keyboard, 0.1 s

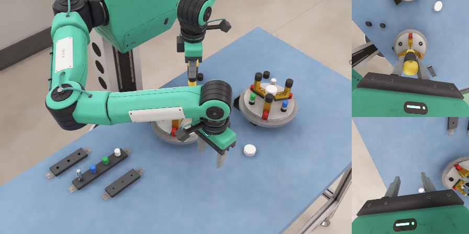R 88 893 659, 0 100 0, -66 0 75, 56. L 44 843 939, 0 100 0, 2 0 -100, 33. Base. Camera 1116, 0 75 66, 100 0 0

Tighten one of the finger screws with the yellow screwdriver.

L> x32
